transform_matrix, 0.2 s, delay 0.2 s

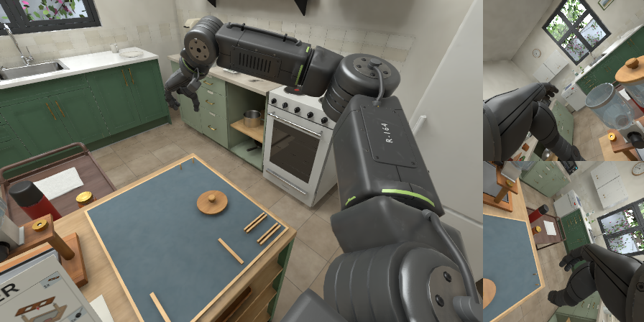R 618 -332 397, 17 -28 -95, 87 49 1, 46, tips 13 10 104, 20 68 106, 5 68 105, -8 34 55, -18 33 50. L 574 330 451, 50 9 -86, -85 -15 -50, 81, tips 13 26 94, 17 -104 94, 3 -105 96, -10 -105 93, -25 -101 75. Base. Head -44 39. Camera 116 -59 652, 56 -54 -62, -69 -72 0
right matrix: -0.461 0.871 0.168 0.618 0.826 0.491 -0.278 -0.332 -0.325 0.011 -0.946 0.397; gripper: 0.046; thumb: 0.013 0.010 0.104; index: 0.020 0.068 0.106; middle: 0.005 0.068 0.105; ring: -0.008 0.034 0.055; little: -0.018 0.033 0.050
left matrix: 0.172 -0.851 0.497 0.574 -0.985 -0.147 0.089 0.330 -0.003 -0.505 -0.863 0.451; gripper: 0.081; thumb: 0.013 0.026 0.094; index: 0.017 -0.104 0.094; middle: 0.003 -0.105 0.096; ring: -0.010 -0.105 0.093; little: -0.025 -0.101 0.075
base: 0.000 0.000 0.000
head: -0.762 0.673

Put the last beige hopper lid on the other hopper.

right matrix: -0.435 0.899 0.039 0.607 0.899 0.436 -0.029 -0.350 -0.043 0.022 -0.999 0.282; middle: 0.005 0.069 0.105
left matrix: 0.172 -0.851 0.497 0.575 -0.985 -0.147 0.090 0.328 -0.004 -0.505 -0.863 0.451; middle: 0.003 -0.105 0.095; little: -0.025 -0.100 0.075
